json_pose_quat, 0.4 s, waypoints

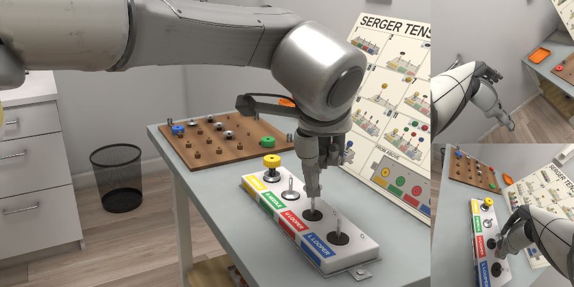R 644 -389 895, 5 -2 -100, 52 86 0, 6, tips 17 35 122, 18 67 123, 7 48 70, -11 45 63. L 584 338 1087, 0 0 -100, -100 0 0, 104, tips 9 10 133, 25 -112 135, 6 -113 135, -11 -113 131. Base. Camera 381 -900 1222, 20 89 -41, 97 -24 -4
{"right": {"position": [0.644, -0.389, 0.895], "rotation": [0.025, 0.268, 0.963, -0.005], "gripper": 0.006, "thumb": [0.017, 0.035, 0.122], "index": [0.018, 0.067, 0.123], "middle": [0.007, 0.048, 0.070], "ring": [-0.011, 0.045, 0.063]}, "left": {"position": [0.584, 0.338, 1.087], "rotation": [0.001, 0.707, -0.707, 0.000], "gripper": 0.104, "thumb": [0.009, 0.010, 0.133], "index": [0.025, -0.112, 0.135], "middle": [0.006, -0.113, 0.135], "ring": [-0.011, -0.113, 0.131]}, "base": [0.000, 0.000, 0.000]}

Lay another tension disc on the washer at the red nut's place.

{"right": {"position": [0.645, -0.392, 0.884], "rotation": [0.029, 0.267, 0.963, -0.009], "gripper": 0.000, "thumb": [0.017, 0.039, 0.120], "index": [0.019, 0.062, 0.121], "ring": [-0.011, 0.044, 0.063]}}
